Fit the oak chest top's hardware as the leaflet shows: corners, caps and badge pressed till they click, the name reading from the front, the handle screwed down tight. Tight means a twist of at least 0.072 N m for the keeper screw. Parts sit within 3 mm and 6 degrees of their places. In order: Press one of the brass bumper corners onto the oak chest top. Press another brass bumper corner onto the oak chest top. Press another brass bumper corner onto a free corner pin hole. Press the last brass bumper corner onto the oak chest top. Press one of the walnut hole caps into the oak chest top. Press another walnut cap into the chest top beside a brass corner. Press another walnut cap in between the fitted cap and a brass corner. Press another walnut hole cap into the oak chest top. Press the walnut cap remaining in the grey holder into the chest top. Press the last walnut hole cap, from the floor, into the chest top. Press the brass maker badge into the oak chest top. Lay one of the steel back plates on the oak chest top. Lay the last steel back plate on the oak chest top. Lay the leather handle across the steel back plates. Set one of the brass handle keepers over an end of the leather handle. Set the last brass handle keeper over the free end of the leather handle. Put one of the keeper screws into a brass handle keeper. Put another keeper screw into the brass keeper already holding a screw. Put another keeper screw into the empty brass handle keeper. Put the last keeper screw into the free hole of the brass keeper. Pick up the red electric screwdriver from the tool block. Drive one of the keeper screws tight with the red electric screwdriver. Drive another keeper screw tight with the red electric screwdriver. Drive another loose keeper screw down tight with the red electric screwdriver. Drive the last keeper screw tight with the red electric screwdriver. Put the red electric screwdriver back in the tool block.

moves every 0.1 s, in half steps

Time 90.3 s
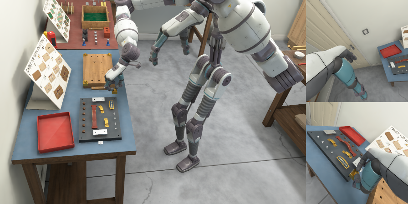C540 R462759582500600500414499449003t524540634i528571636m509556579e467674703 L525625463500600500586500551119t521514652i530370654m506370654e639640470

R481502614e520474611
R478502613e525472607
R479502606e529470601
R483502594e530474587
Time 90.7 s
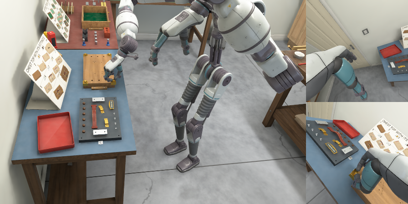C540 R458759606500600500414500449003t524540634i528571636m509556579e472668726 L525625463500600500586500551119t521514652i530370654m506370654e639640470

R487508568e524482562
R492516542
R494510518
hold
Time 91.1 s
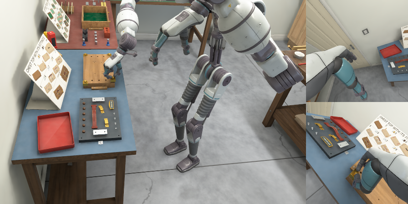C540 R457761613500600500414500448003t524540634i528571636m509556579e476666735 L525625463500600500586500551119t521514652i530370654m506370654e639640470

hold
hold
hold
R500504500501502502500
R502506499
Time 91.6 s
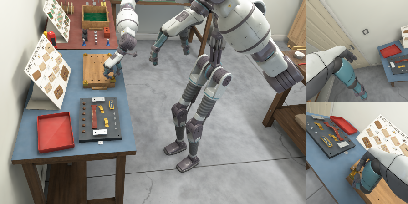C540 R457761613500600500414500449003t524540634i528571636m509556579e476666735 L525625463500600500586500551119t521514652i530370654m506370654e639640470

R501508497503502501500
R499506498503502501500
R499508498
R502508499501502502500
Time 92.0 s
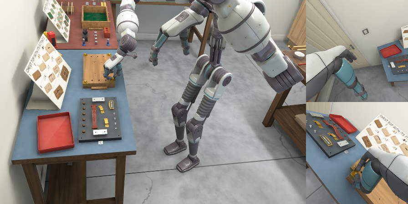C540 R457763613499600502413500450003t524540634i528571636m509556579e476667733 L525625463500600500586500551119t521514652i530370654m506370654e639640470

R500508500
R498506501
R498508501
R500508500
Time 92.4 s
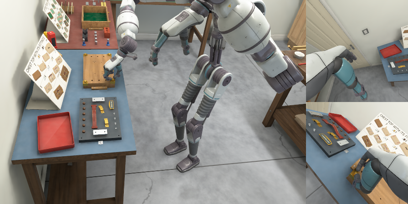C540 R457765613498600502413499451003t524540634i528571636m509556579e476668733 L525625463500600500586500551119t521514652i530370654m506370654e639640470

R500510500
R500508500
R500506500
hold
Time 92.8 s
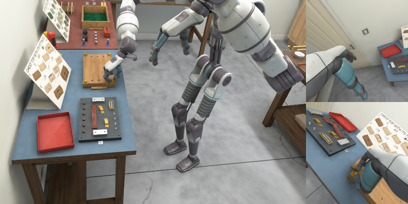C540 R457766613498600502413499451003t524540634i528571636m509556579e476669733 L525625463500600500586500551119t521514652i530370654m506370654e639640470

hold
R500506500
R500510500
R500512500
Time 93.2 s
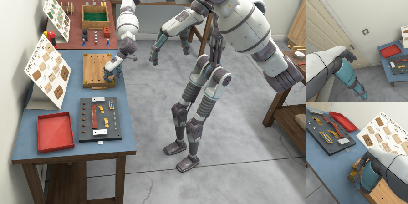C540 R457767613498600502413499451003t524540634i528571636m509556579e476670732 L525625463500600500586500551119t521514652i530370654m506370654e639640470

R500510500
R500512500
hold
hold
Rt501509497i501492497
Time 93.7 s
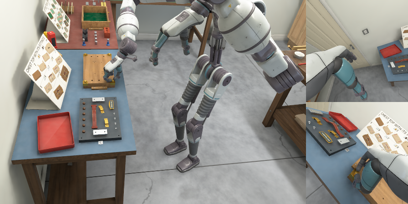C540 R457768614498600501413499451003t524540633i528571635m509556579e476670733 L525625463500600500586500551119t521514652i530370654m506370654e639640470

R500508500t500503499i500497499
R500502500t500499500i500501500
R500492500
R499480498e496486500
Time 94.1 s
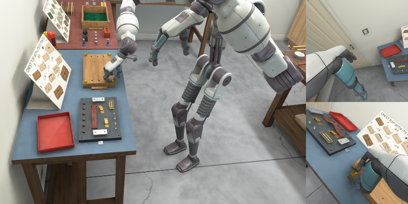C540 R457767613498600502413500451004t524539633i528572635m509556579e476670733 L525625463500600500586500551119t521514652i530370654m506370654e639640470

R496468495m500500501
R493466488500496500500t500497500i499506500m500499506
R476478464499488498500t500493501i498509500m500498509
R457492438499480498500t500495500m500498509
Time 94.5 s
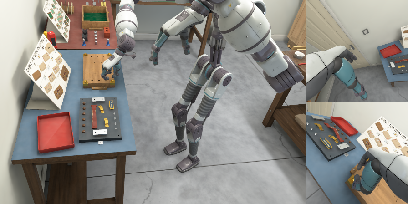C540 R453761608499600501416499446011t524535634i526579635m509554586e474667731 L526624464500600500586500551119t521514652i530370654m506370654e639640470

R443502422502476499500t500498500m500500507e472492438
R439502417500474500500i500502500m500500505e469488431
R440500414497472499500e471488430
R444504417499472498500e474492428
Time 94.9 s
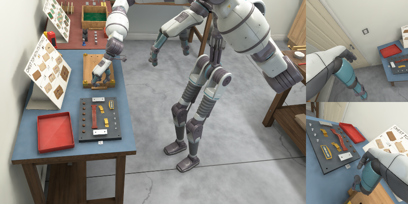C540 R441762591500600502428501430013t524534633i526582635m509554592e468665717 L525625463500600500586499551119t521514652i530370654m506370654e639640470

R440498414498472501500e477488423
R439498417498474501500e479486418
R442504418497474499500e480486415
R442504418497474499500
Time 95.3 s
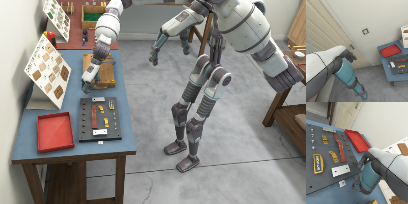C540 R428762573500600501444501417013t524534633i526582635m509554592e463662699 L525625463500600500586500551119t521514652i530370654m506370654e639640470

R449512430498480501500
R462522446498486501500
R478528468
R487524484
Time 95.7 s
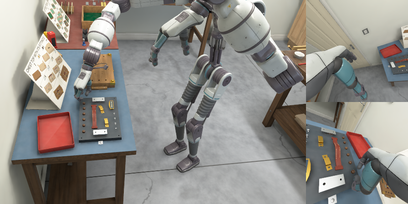C540 R421766563500600501451501413013t524534633i526582635m509554592e462662684 L525625463500600500586500551119t521514652i530370654m506370654e639640470

R495516493
hold
R501502502500500500500
hold
hold
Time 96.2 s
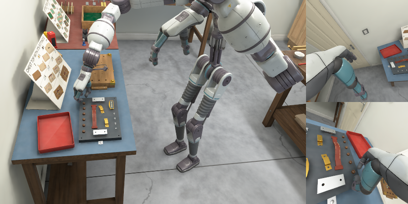C540 R420768562500600500451500413013t524534633i526582635m509554592e462664683 L525625463500600500586500551119t521514652i530370654m506370654e639640470

R501508491
R500514485
R501520482e501508476
R500520485e502506480
